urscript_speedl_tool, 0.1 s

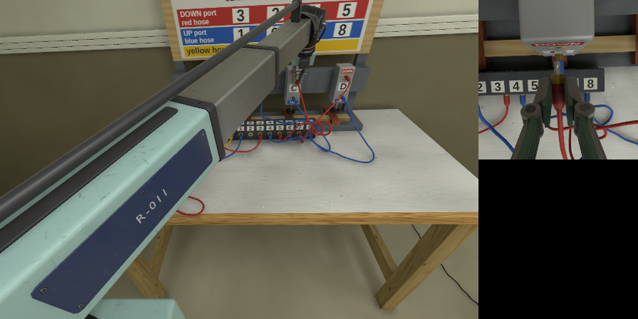R 208 310 869, 1 91 43, 100 0 -3, 13. Base. Camera 563, -3 62 78, 100 5 0

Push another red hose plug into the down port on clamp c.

speedl(in_tool([0.045, 0.012, 0.022, 0.00, 0.00, 0.00]), a=5)
rq_move(255)
set_base([0.000, 0.000, 0.00])
